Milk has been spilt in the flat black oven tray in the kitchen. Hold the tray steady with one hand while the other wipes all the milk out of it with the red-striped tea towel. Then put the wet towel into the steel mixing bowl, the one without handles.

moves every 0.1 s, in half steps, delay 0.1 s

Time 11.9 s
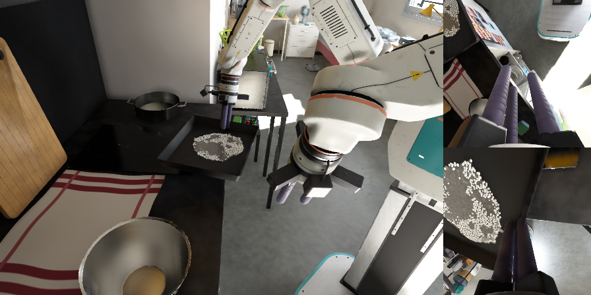C534 R506632468493596473428514568009e548497431 L536598350496592539588521458036e629501311

R525496476494480501500e502498509 L516528576518486499500
R522494480492482501500e502500509 L516530576518486501500
R517496483494486501500e500502510 L515532574518484501500
R515502483494490501500e498502510 L514530576518484499500
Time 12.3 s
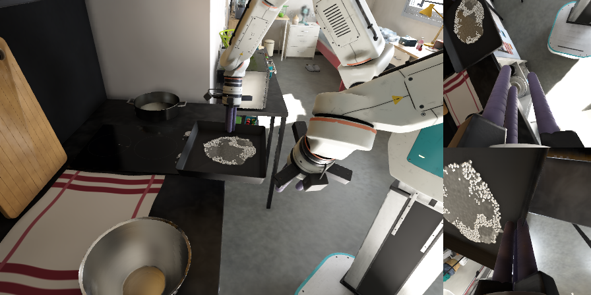C534 R510632464497596471419515557009e549496430 L539605367491586551593526472036e627502311

R513510486494492501500e495506515 L515530574518486499500
R510518492e490512521 L515532574520486500500
R507524495496498501500e487514524 L511532573520484500500
R505528497e485514526 L509534571520484500500
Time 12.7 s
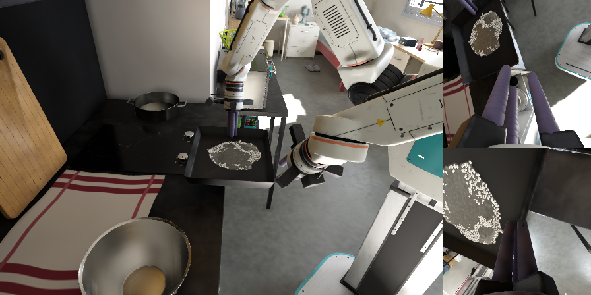C534 R512637462498596471417515553009e547498431 L541613383486578561595528487036e623507309

R504528499e483516527 L508542565514488501500
R502526498e485516528 L504552558508494501500
R502522498e487514524 L499560551
R502512500496500501500e491510515 L496566542
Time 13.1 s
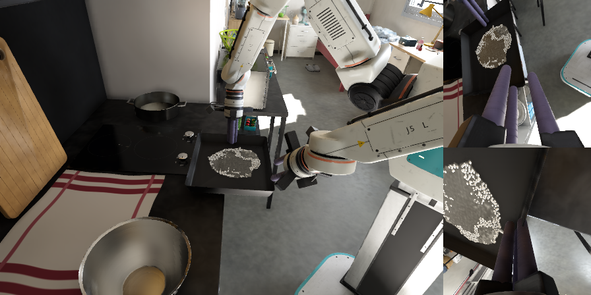C534 R512643462498596471417515553009e545500434 L541623395482573566596528494036e618513309

R502504500e492506511 L497550528
Re496502509 L500522512
Re500500510 L504502501
Re501500508
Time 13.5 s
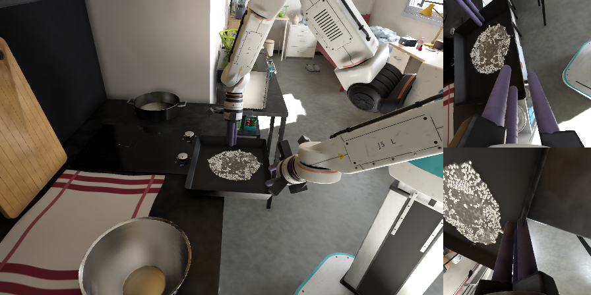C534 R512645462498596471417514553009e543502434 L540632400482573566596528494036e611521312

R504494499e501500508
Re501500508
Re501500508
R505496497e501500508 L504496499
